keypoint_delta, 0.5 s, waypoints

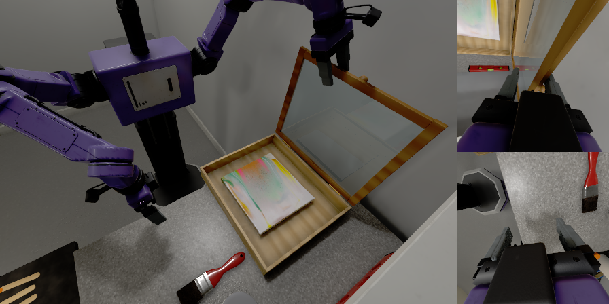R -189 543 251, 15 99 4, 52 -5 -85, 94. L 305 283 523, 47 88 -9, 73 -33 59, 55. Camera 714, 3 77 64, 100 -4 0

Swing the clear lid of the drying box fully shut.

R500500500 L499452510507494468499501505
